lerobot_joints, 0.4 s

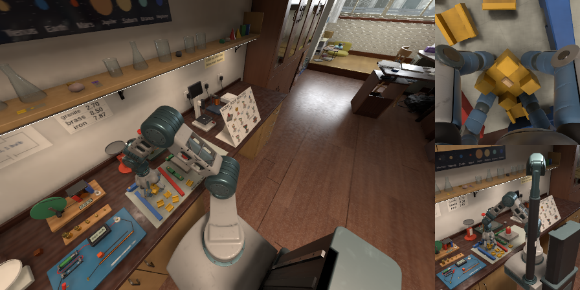R joints 47 -75 36 108 0 36 2, 510 60 36, 0 0 -100, 89 45 0, 53, tips 0 -36 158, 36 0 158, 0 36 158, -35 0 158. Torso joints 565. Base. Camera -6 104 778, 47 -51 -72, -74 -68 0
{"j1.pos": 46.6, "j2.pos": -74.5, "j3.pos": 36.0, "j4.pos": 107.8, "j5.pos": -0.3, "j6.pos": 36.1, "j7.pos": 1.5, "grip.pos": 33, "thumb_x.pos": 0.0, "thumb_y.pos": -36.1, "thumb_z.pos": 157.6, "index_x.pos": 36.4, "index_y.pos": 0.0, "index_z.pos": 157.7, "middle_x.pos": 0.0, "middle_y.pos": 35.5, "middle_z.pos": 157.8, "ring_x.pos": -35.5, "ring_y.pos": 0.0, "ring_z.pos": 157.9, "t1.pos": 564.8, "forward.pos": 0.0, "left.pos": 0.0, "turn_left.pos": 0.0}

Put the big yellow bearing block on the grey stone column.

{"j1.pos": 46.8, "j2.pos": -74.1, "j3.pos": 30.0, "j4.pos": 108.1, "j5.pos": -0.3, "j6.pos": 41.8, "j7.pos": -2.1, "grip.pos": 21, "thumb_x.pos": 0.0, "thumb_y.pos": -8.4, "thumb_z.pos": 144.2, "index_x.pos": -5.7, "index_y.pos": 0.0, "index_z.pos": 134.4, "middle_x.pos": 0.0, "middle_y.pos": -5.3, "middle_z.pos": 135.3, "ring_x.pos": 6.3, "ring_y.pos": 0.0, "ring_z.pos": 134.6, "t1.pos": 564.8, "forward.pos": 0.0, "left.pos": 0.0, "turn_left.pos": 0.0}
